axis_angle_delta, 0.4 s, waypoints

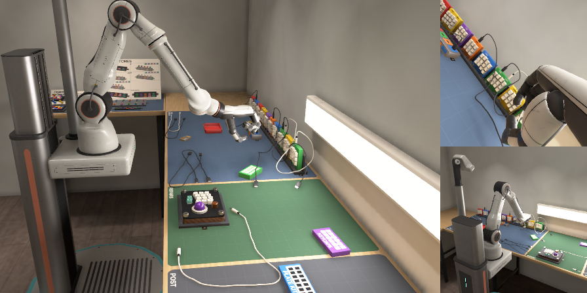R 680 40 119, 47 0 -88, 82 39 43, 13, tips 24 42 155, 24 91 157, 9 62 105, -14 57 93, -31 56 84. Base. Camera 354 -1505 659, 12 93 -35, 99 -12 1

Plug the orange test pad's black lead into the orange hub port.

position: -1.8 -11.9 -2.3; rotation: 0.59 0.51 -0.62 25.8; thumb: 0.0 0.0 0.0; index: 0.0 0.0 0.0; middle: 0.0 0.0 0.0; ring: 0.0 0.1 0.0; little: 0.0 0.0 0.0
base: 0.0 0.0 0.0
